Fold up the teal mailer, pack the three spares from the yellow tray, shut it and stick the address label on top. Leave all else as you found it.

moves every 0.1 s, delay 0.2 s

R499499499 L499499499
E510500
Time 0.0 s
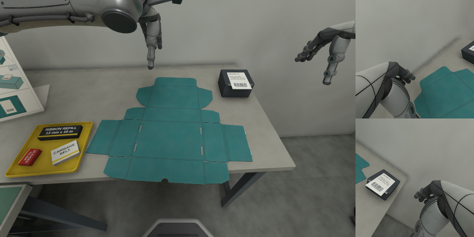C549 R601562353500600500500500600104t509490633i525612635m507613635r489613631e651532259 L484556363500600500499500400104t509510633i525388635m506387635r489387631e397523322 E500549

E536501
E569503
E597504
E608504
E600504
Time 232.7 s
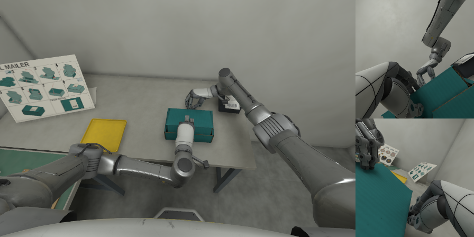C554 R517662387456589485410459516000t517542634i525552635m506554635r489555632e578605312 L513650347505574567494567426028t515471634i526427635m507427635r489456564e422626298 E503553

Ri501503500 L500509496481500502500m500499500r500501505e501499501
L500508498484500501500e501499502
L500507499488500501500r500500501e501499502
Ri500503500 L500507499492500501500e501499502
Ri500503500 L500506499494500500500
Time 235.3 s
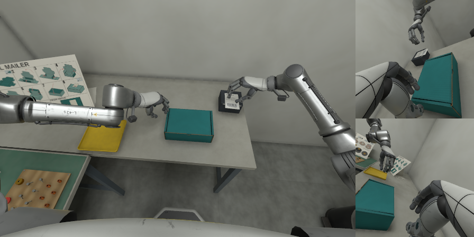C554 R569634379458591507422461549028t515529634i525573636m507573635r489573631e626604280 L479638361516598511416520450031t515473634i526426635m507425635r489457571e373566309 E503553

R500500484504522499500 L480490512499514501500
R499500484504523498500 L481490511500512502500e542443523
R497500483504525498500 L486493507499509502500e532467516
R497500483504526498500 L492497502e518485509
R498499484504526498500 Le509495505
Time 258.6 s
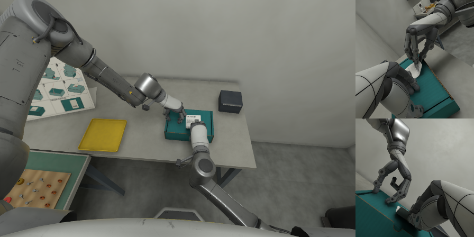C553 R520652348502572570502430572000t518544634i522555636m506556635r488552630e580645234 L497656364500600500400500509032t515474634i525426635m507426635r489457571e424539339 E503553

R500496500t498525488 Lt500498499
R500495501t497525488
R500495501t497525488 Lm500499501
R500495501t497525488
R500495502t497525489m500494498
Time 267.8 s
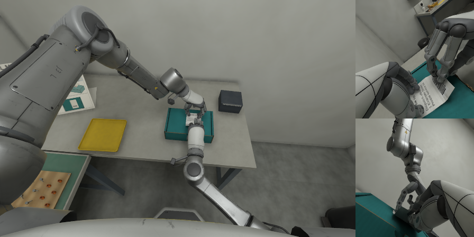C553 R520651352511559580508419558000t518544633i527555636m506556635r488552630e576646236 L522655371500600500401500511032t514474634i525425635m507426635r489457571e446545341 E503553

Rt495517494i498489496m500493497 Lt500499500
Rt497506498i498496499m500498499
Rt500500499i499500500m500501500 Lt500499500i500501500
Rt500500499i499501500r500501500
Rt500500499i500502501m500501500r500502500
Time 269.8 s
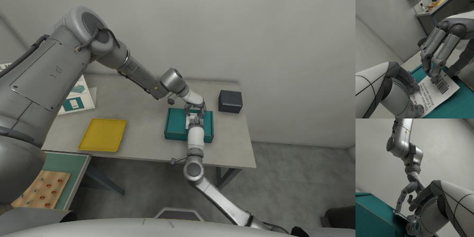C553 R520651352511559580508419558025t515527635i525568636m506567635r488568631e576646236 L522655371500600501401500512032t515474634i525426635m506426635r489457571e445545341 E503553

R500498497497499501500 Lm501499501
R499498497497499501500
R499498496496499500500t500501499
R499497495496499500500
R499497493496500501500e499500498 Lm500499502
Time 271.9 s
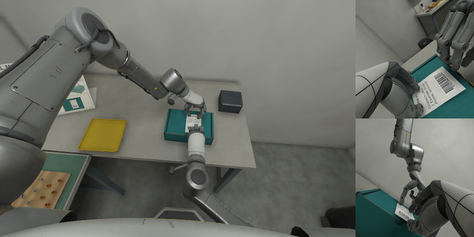C553 R518652338508572569509430571018t516534634i525568636m506567635r488568631e576646228 L522655371500600500401500511029t515472633i525426635m506426635r489457571e445545341 E503553

R499525492492500501500
R499523496491500501500e497501499 L499504499t499506502
R500517501492500501500 L499504494m500494503
R501509504495500501500 L498504488t499507502
R500504503 L497505481t499506501
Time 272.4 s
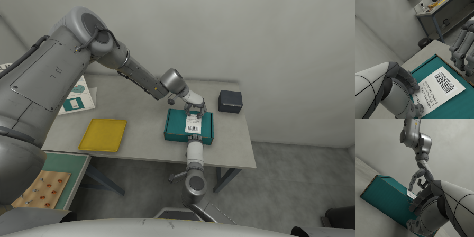C553 R517665333507580560510440579018t516534634i525568636m506567635r488568631e575645223 L522655371500600501401500511031t515472634i525425635m507425635r489457571e445545342 E503553

R499501501499500500500 L496505476
Rm500503501 L496505475m501497501
L497505476t500499499
L496505475t500498499m501499500
R500499500m500504502 L496505475t501497499m501499501
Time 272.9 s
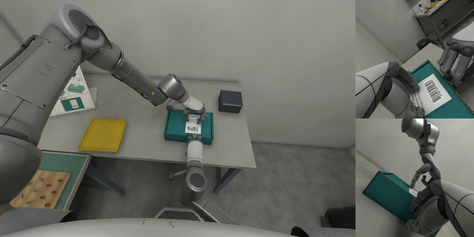C553 R517667334507582557510442581017t516534634i525568636m506566634r488568631e575646224 L521655361500600501401500511039t514479635i525425635m507422636r489457571e440544341 E503553

L497504477499501500500t501495499i500501500m500501500
Rm501505502 L497504480t501490498i500503499m500503499r500500498
L498503487t501486497i500505499m500506498r500500497
L499503493t501486497i499505499r500500497
Lt500492499r500500497
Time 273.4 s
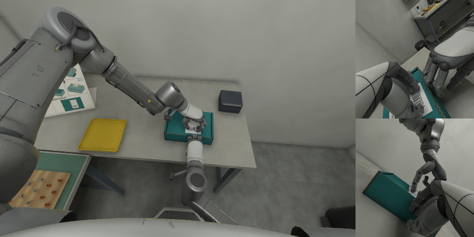C553 R517667334507582557510442581017t516534634i525568636m506566635r488568631e575646224 L519656350500600501401500512028t515471633i525427635m507426634r489457570e434545341 E503553

Rm500504501 Lt498510503i501495502m500496502r500500503
Rt500499500i500501500m500505501r500501500 L499500499t498512503
R502494493500499500500t499496500i500504500m500510501r500505500 L496492499500499500500t497514502i502489502m500492502
R507488484499497500500t499492500i500507499m500514500r500508500 L492482500500498500500t497516500i501486500m500489500
R522481484497492499500t498490500i500510499m500511499r500510500 L477479502501493497500t498512500m500489500
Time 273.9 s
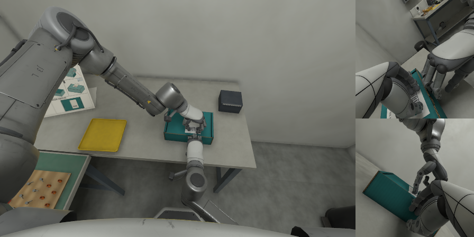C553 R517666334507582557510443581019t516533634i525568636m507569636r488569631e574646224 L519656349500600500401500512028t515470634i526426636m507426635r489457571e434545341 E503553

R539473490496488499500t498489500i500511500m500507499r500511500e556485497 L460483502501488494500t498510500i499491500m500490500
R547467494495485500500t498489500i500511501m500506500r500511500e574476506 L448488503502485492500i499496500
R550466496494483500500t498490500i500510500m500507500r500510500e583464513 L444490505502483491500
R552469502494481499500e590449521 L443491505502482491500
R552473508494478498500e592431529 L443491504502483491500
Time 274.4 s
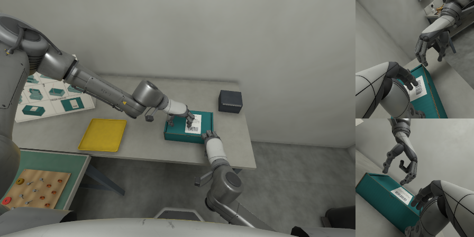C553 R535653328495586551493449586050t513518634i525584636m507585635r488585631e597639220 L501647351509599504401510493058t513486634i525412636m507412635r489457572e408546335 E503553

R549480516494477497500e583419535 L443491504502483491500
R545487522494477497500e566414539 L443491505502482491500
R542490525494478497500 L446492504502483492500
R538492524495479497500 L451493503502485493500
R532493519496483498500 L461495502502489494500
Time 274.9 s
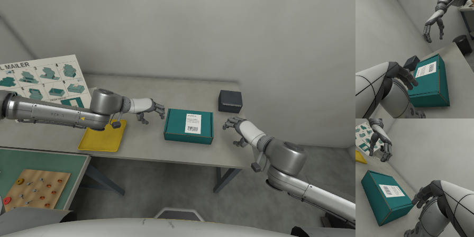C553 R560642335481591536454460579059t512513634i525588635m507589635r488589631e642601236 L471641355523597513411526461059t512487634i525412636m507412635r489457572e370560307 E503553

R524495514497489499500 L471497502501492495500
R514497507498494499500 L484498501501495497500
R506499502
hold
hold
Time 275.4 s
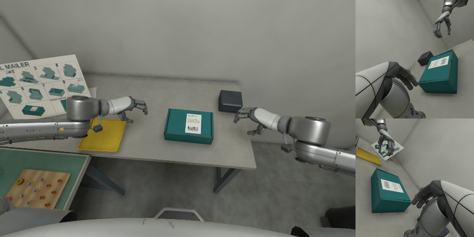C554 R573639343476594525436465568059t512513634i525588635m507589635r488589631e653569251 L456639356529594519421534449059t512487634i525412636m507412635r489457572e357567286 E503553

hold
hold
R499500498
hold
hold
hold
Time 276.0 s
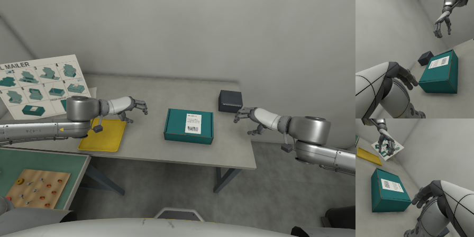C554 R573640342476594525436466569059t512513634i525588635m507589635r488589631e653570251 L456639356529594519421534449059t512487634i525412636m507412635r489457572e357567286 E503553

hold
hold
hold
hold
hold
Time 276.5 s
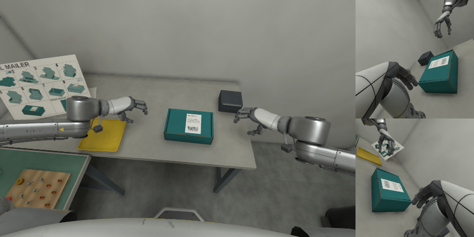C554 R573640342477594525436466569059t512513634i525588635m507589635r488589631e653570251 L456639356529594519421534449059t512487634i525412636m507412635r489457572e357567286 E503553

hold
hold
hold
hold
hold
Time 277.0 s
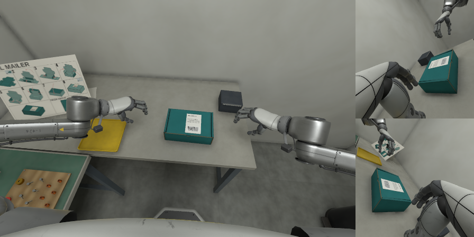C554 R573640342477594525436466569059t512513634i525588635m507589635r488589631e653570251 L456639356529594519421534449059t512487634i525412636m507412635r489457572e357567286 E503553

done
